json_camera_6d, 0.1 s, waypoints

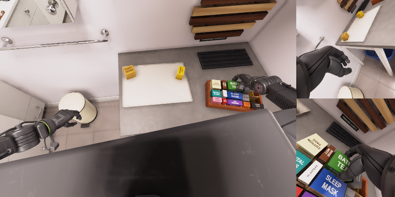R 498 -75 735, 1 39 92, 14 -91 39, 52, tips 11 8 105, 20 73 106, 6 73 105, -9 36 47, -18 36 43. L -332 103 599, 4 32 95, -44 86 -27, 12, tips 13 -26 105, 20 -52 105, 6 -51 105, -9 -34 56, -18 -33 50. Base. Head -12 66. Camera 730, 0 -41 -91
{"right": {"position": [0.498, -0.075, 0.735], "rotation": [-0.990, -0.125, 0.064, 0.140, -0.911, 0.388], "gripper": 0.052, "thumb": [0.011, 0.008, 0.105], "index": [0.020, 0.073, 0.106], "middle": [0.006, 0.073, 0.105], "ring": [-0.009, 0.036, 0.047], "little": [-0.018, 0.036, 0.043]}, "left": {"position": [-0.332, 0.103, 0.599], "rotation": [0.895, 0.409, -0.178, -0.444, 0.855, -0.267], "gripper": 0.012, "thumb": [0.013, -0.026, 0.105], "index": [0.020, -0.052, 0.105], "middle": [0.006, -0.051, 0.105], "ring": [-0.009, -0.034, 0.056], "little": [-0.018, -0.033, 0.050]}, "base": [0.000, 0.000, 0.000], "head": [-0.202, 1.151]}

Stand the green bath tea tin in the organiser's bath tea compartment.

{"right": {"position": [0.499, -0.074, 0.738], "rotation": [-0.990, -0.125, 0.064, 0.141, -0.909, 0.392], "gripper": 0.038, "thumb": [0.013, 0.024, 0.103], "index": [0.019, 0.066, 0.106], "middle": [0.006, 0.064, 0.104], "ring": [-0.008, 0.035, 0.047], "little": [-0.018, 0.036, 0.042]}, "left": {"position": [-0.333, 0.104, 0.599], "rotation": [0.895, 0.409, -0.179, -0.444, 0.856, -0.266], "gripper": 0.012, "thumb": [0.013, -0.026, 0.104], "index": [0.020, -0.052, 0.105], "middle": [0.006, -0.051, 0.104], "ring": [-0.009, -0.034, 0.056], "little": [-0.018, -0.032, 0.049]}, "base": [0.000, 0.000, 0.000], "head": [-0.201, 1.136]}
